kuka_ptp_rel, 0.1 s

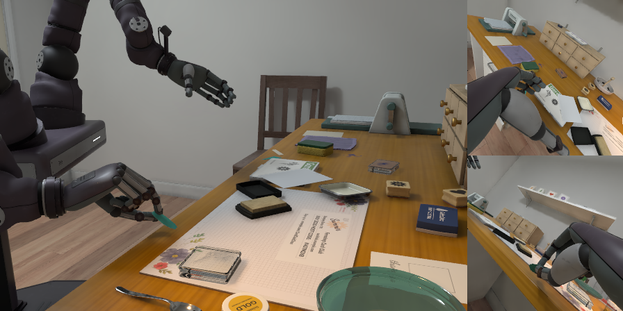R joints 82 36 19 138 -84 -71 -14, 445 -404 34, 75 24 -62, 59 19 79, 0, tips 15 36 140, 15 47 141, 7 35 74, -9 34 65, -22 33 57. L joints -43 17 -13 137 44 -33 34, 527 -1 195, 46 -71 -53, -78 -61 13, 114, tips 15 24 137, 21 -109 141, 4 -109 141, -13 -110 136, -28 -111 118. Torso joints 457. Camera 585 -1088 307, 0 97 -24, 100 0 -1

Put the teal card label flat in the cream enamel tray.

R: PTP_REL {A1 -0.11, A2 -0.18, A3 0.13, A4 0.04, A5 0.20, A6 0.06, A7 0.11}
